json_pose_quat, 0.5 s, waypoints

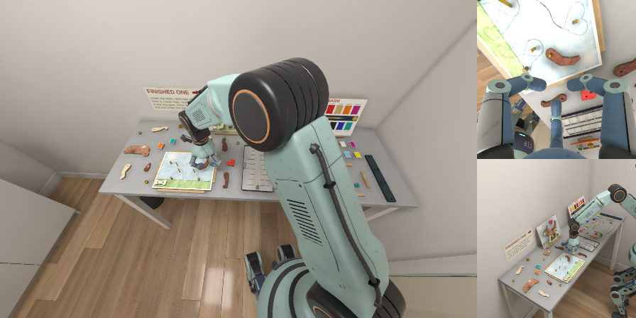R 468 246 72, 1 0 -100, 36 -93 0, 36, tips 0 -26 133, 23 13 132, -23 13 133. Base. Camera 46 195 665, 57 -12 -81, -21 -98 0
{"arm": {"position": [0.468, 0.246, 0.072], "rotation": [0.002, 0.983, 0.185, 0.003], "gripper": 0.036, "thumb": [0.000, -0.026, 0.133], "index": [0.023, 0.013, 0.132], "middle": [-0.023, 0.013, 0.133]}, "base": [0.000, 0.000, 0.000]}

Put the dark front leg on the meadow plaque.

{"arm": {"position": [0.429, 0.175, 0.059], "rotation": [0.002, 0.946, 0.324, 0.001]}}
